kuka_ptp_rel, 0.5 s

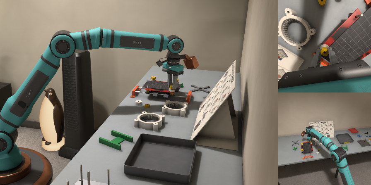R joints 5 30 65 0 84 -31, 950 -84 92, 0 -1 -100, -43 90 -1, 24. Base. Camera 358 -1675 687, 23 91 -35, 97 -24 2

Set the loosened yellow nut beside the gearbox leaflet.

PTP_REL {A1 0.07, A2 0.09, A3 -0.29, A4 0.35, A5 0.48, A6 -59.40}
GRIP(18.4)
